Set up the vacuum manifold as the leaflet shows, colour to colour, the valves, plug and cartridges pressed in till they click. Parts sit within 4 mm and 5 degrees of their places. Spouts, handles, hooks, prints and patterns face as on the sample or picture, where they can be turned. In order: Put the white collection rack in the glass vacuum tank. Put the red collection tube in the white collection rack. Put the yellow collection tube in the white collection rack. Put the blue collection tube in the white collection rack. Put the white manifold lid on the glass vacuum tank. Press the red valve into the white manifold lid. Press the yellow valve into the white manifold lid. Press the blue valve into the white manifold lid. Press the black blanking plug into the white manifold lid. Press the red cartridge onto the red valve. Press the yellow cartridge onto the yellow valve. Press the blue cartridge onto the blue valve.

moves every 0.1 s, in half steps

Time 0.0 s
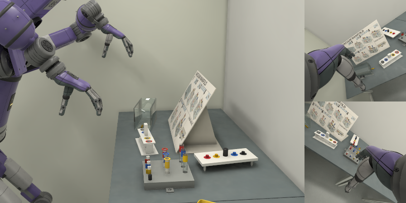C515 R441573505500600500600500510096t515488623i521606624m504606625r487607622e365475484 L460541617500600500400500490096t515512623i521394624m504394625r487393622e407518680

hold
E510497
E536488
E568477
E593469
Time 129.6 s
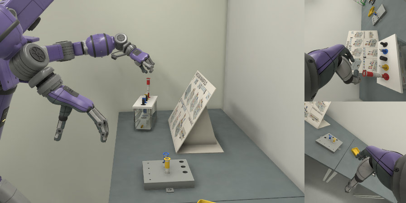C515 R453573449500600500600500506096t515488623i521606624m504606625r487607622e376475432 L497568653553583514451517585018t517476607i517430607m506456578r490460566e392540649

L509492403500492500500m500500497e484486505
L510512398500492500500e489500502
L511524397500492500500e503504500
L513528395497492500500
L511526397497492500500
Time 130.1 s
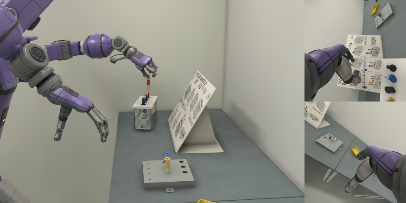C515 R453573449500600500600500506096t515488623i521606624m504606625r487607622e376475431 L500571626552583518444517581019t517477607i517429607m506456575r490460566e391538650

L510528396500492500500
L510528398500492500500
L511528397498492499500
L511526397498492499500e554504480
L510528398500492500500
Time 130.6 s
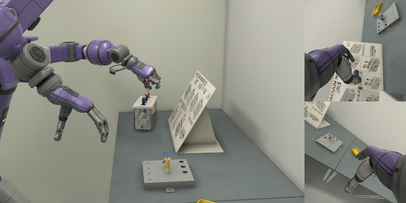C515 R453573449500600500600500506096t515488623i521606624m504606625r487607622e376475432 L502578598551583522438517577019t517477607i517429607m506456575r490460566e402540646

L510526398500492500500
L512526399499492502500
L512526399500492500500
L512528399500492500500
L511526397498492499500e571526438
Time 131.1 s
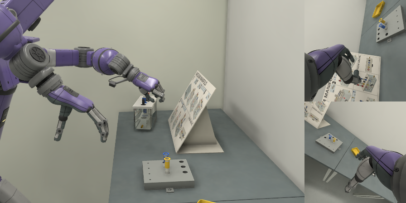C515 R453573449500600500600500506096t515488623i521606624m504606625r487607622e376475432 L506586570548584526432517572019t517477607i517429607m506456575r490460566e421547635

L510526398498492499500e568522431
L510528398500492500500e566524424
L511530397500492500500e563528415
L511526397501492498500e556526410
L510528395500492500500e550526405
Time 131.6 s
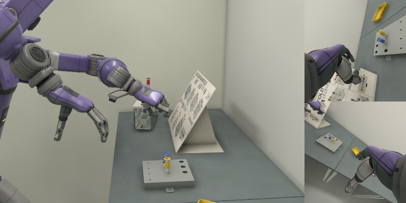C515 R453573449500600500600500506096t515488623i521606624m504606625r487607622e376475431 L509593542547583529427517566019t517477607i517429607m506456575r490460566e438553613

L510532396500492500500e543526400
L510532398500492500500e535524399
L511536401500492500500e524524396
L511542404500494500500e514526396
L509552410501494498500e505530399
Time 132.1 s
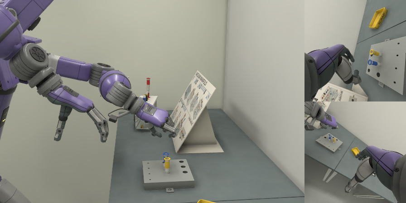C515 R453573449500600500600500506096t515488623i521606624m504606625r487607622e376475431 L512602514543584533422517560019t517477607i517429607m506456575r490460566e447560585

L506562420500494497500e497532406
L506560448498496499500
L504556471
L501544488
L501528498
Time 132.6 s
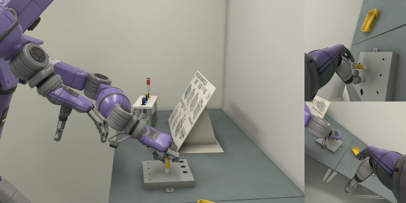C515 R453573449500600500600500506096t515488623i521606624m504606625r487607622e376475431 L513617501543584535420517558019t517477607i517429607m506456575r490460566e445567568

L500514500
L500504500
hold
hold
hold
Lt500497500i500503500
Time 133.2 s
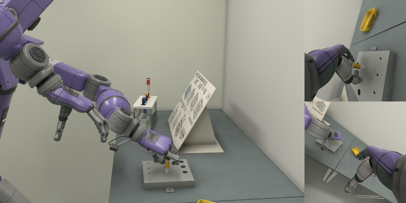C515 R453573449500600500600500506096t515488623i521606624m504606625r487607622e376475431 L513619501543584534420517558019t517477607i517429607m506456575r490460566e444568568

Lt500495500i500505501
hold
Li500505500
Lt500498500i500506500
hold
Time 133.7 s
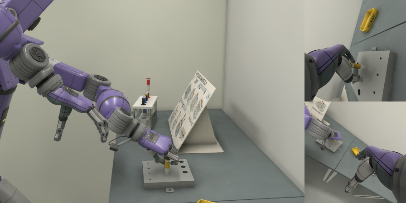C515 R453573449500600500600500506096t515488623i521606624m504606625r487607622e376475431 L513619501543584534420517558010t517471607i518436608m506457574r490460566e444568568

Lt501498500i501506500
Lt501497499i501506499
Li501506499
Lt500499500i500501499
Lt500499499i500502498m500500499r500500499
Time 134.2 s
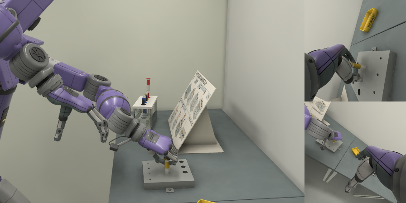C515 R453573449500600500600500506096t515488623i521606624m504606625r487607622e376475431 L513619501543584534420517558005t518469607i518442608m506457574r490460566e444568568

Lm500500497r500500497
L500498500t500498499i501504499
L500488500m500500497r500500497
L500472500t500498499m500500497r500500497
L500452500m500500497r500499498
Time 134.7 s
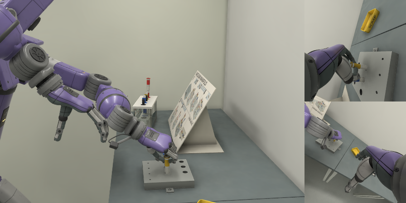C515 R453573449500600500600500506096t515488623i521606624m504606625r487607622e376475431 L513617501543584534420517558004t518468607i519442608m506457571r490460563e445567569

L499436504r500499498e513466512
L498418516e517456525
L497412530e515456541
L494418552500502500500e509460562
L490432575e502466578
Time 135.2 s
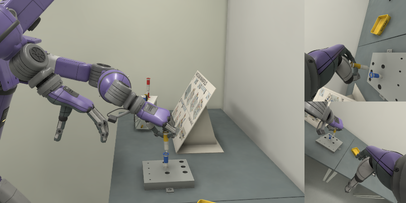C515 R453573449500600500600500506096t515488623i521606624m504606625r487607622e376475432 L512595508544583534421518558004t518468606i519442608m506457568r490459560e448557578

L490452592502502501500e491476593
L490470602502504501500e481484603
L488482608500504500500e472490606
L486486607500504500500e464490603
L488486608500504500500m500499499e457488600
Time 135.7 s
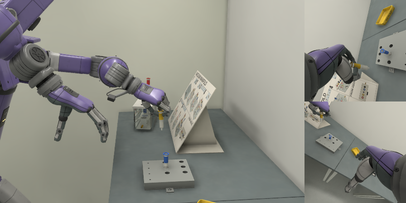C515 R453573449500600500600500506096t515488623i521606624m504606625r487607622e376475432 L509587535545583532423518561004t518468606i519442608m506457568r490459560e443552605

L486486607i500503499e450488592
L486486607502504501500e442486589
L487488605500504503500e437484585
L489488606499504502500e432482579
L488486608500504500500e428482571
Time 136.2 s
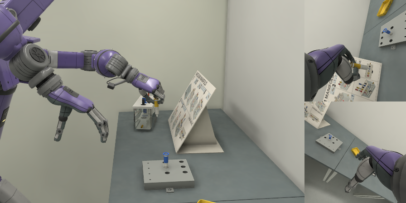C515 R453573449500600500600500506096t515488623i521606624m504606625r487607622e376475432 L505583564546584530425517564004t518468606i518442608m506456567r490459560e426548630

L487484605500504500500e425478564
L485488605500504500500
L486488604
L489486606500504500500
L489486606
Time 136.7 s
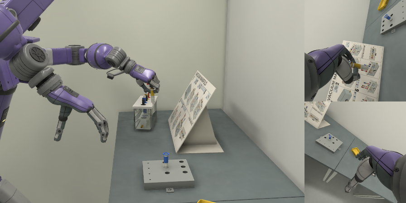C515 R453573449500600500600500506096t515488623i521606624m504606625r487607622e376475432 L501579593547583529428518567004t518468606i518442608m506456567r490459560e405543645

L487486605502504501500
L487486605502504501500
L486486607
L487488605500504500500
L487492605
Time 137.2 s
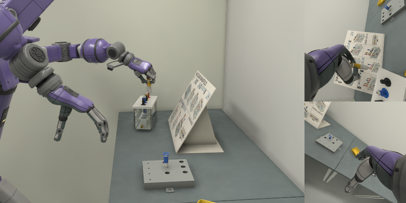C515 R453573449500600500600500506096t515488623i521606624m504606625r487607622e376475432 L498575622548583527430517570004t518468606i518442608m506456567r490459560e389540650

L486494607500504500500
L487496602500504500500
L488504598502504501500
L490514587502504501500
L493522560
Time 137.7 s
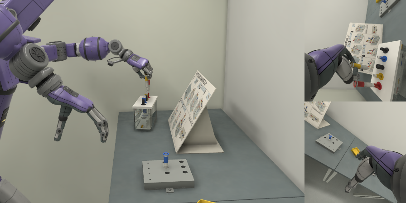C515 R453573449500600500600500506096t515488623i521606624m504606625r487607622e376475432 L494576649549584525433517572004t518468606i518442608m506456567r490459560e383540651

L497524525
L498514509
hold
L500500500
hold
hold
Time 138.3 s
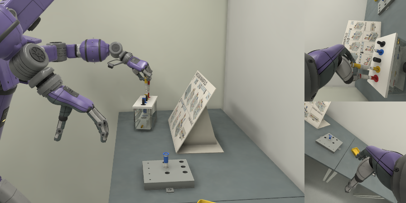C515 R453573449500600500600500506096t515488623i521606624m504606625r487607622e376475432 L494579653549583525433517572004t518468606i518442608m506456567r490459560e383541651

L500506497
L501510496
L501512498
L502514501
L502516501
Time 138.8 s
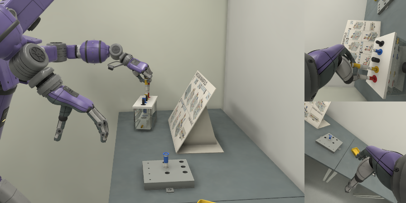C515 R453573449500600500600500506096t515488623i521606624m504606625r487607622e376475432 L494581653549583525433517572004t518468606i518442608m506456567r490459560e383541651

L502518501t500499500i500502499
L502522501t501500500i500501500
L503524502t501501500i500500501
Lt501502500i500499500
Lt501503501i500498500
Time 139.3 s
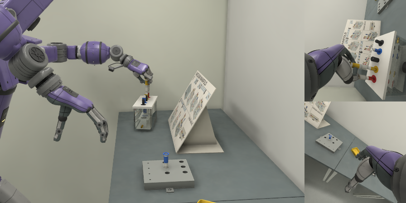C515 R453573449500600500600500506096t515488623i521606624m504606625r487607622e376475432 L495582653550583525433518572006t517469606i518441608m506455566r490459560e384541651

hold
L499518502t500502500
L499520502t500500499
L499524502t500498500
L500528503m500501502
L499532504m500502502
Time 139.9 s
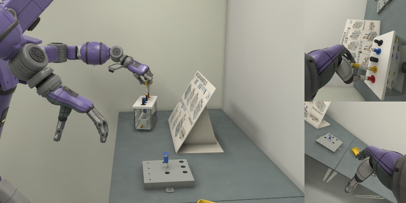C515 R453573449500600500600500506096t515488623i521606624m504606625r487607622e376475432 L495583652550583525433518572008t518470606i518439608m506455566r490459560e384542651

L498532503
L498538503
L498542503m500502503e504498501
L499544504
Lt500499499
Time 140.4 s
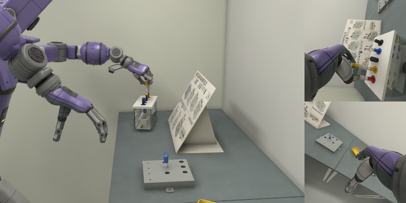C515 R453573449500600500600500506096t515488623i521606624m504606625r487607622e376475431 L495584652551582525433519572007t518469607i518439608m506455566r490459560e384541651

hold
hold
L498536503t500504500i499494500m500503505r500500501
L496528502t499507499i499491499m500503508r500501503
L498520503t499508500r500501504
L498514503t499504500m500502508r500501504
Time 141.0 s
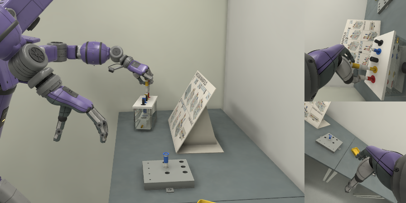C515 R453573449500600500600500506096t515488623i521606624m504606625r487607622e376475431 L495583653550583525433518572016t517475606i517432608m506457568r490460563e384541651

L499508502m500502509r500500503
L500502500m500501510
L500496500m500500510
L498490499t500499500m499499508
L501480498m499498507
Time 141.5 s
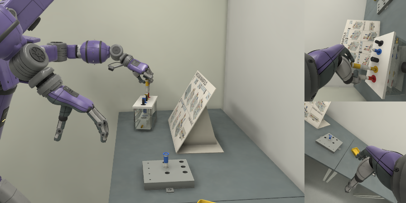C515 R453573449500600500600500506096t515488623i521606624m504606625r487607622e376475432 L494582653549584525433517572017t517476606i517430608m506459580r490460566e384540651

L501468496t500500501i500499500m500499499
L502454484m501499496
L505448466500498500500t500501500
L508468439500494500500m500499496
L511494414500492500500m500499496
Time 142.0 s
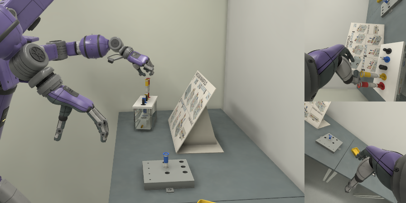C515 R453573449500600500600500506096t515488623i521606624m504606625r487607622e376475432 L495571647548583526432517571018t517477607i517429608m506457578r490460566e384539651

L512514399500492500500
L514522393498492499500
L514526393498490499500
L513526395500490500500
L514526393500490500500e556510484
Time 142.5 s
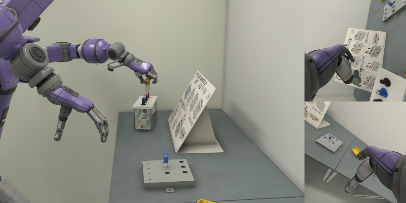C515 R453573449500600500600500506096t515488623i521606624m504606625r487607622e376475432 L499577617546583531426517565019t517477606i517429608m506456574r490460566e392541649

Re500498503 L514526393500490500500e565508479
L514526396500490500500
L514526393498492499500
L514524393497492500500
L514524396500490500500
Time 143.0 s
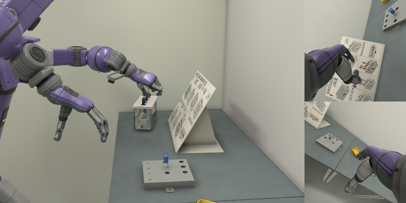C515 R453573449500600500600500506096t515488623i521606624m504606625r487607622e376475432 L502584587543584534420517558019t517477606i517429608m506456574r490460566e412546641

L514526396500490500500e581522440
L513526395500492500500
L514524393500492500500
L512526392500490500500
L514526393500490500500e565524404
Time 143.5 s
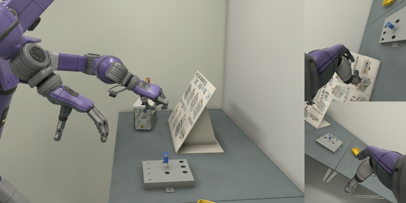C515 R453573449500600500600500506096t515488623i521606624m504606625r487607622e376474432 L506590558540584538415517550019t517477606i517429608m506456574r490460566e433553621

L513526395500492500500e555518404
L513528395500492500500e547520398
L512532399500492500500e539522397
L513538395500492500500e531524391
L512544402501492498500e519524393
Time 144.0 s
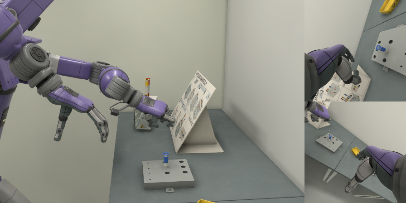C515 R453573449500600500600500506096t515488623i521606624m504606625r487607622e376475432 L510599530536584541411517543019t517477606i517429608m506456574r490460566e446559592

L511554411501492498500e507528399
L511564421498494499500e499532407
L507566446e491532434
L504562471500498500500e488528459
L502548491e491520481
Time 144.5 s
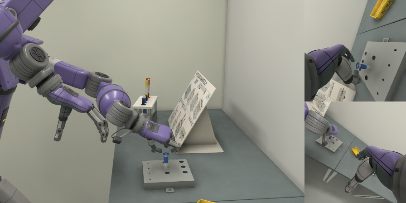C515 R453573449500600500600500506096t515488623i521606624m504606625r487607622e376475432 L512613512534583543409517538019t517477606i517429608m506456574r490460566e445567570

L500532497
L500514500
hold
hold
Lt500497500i500503500
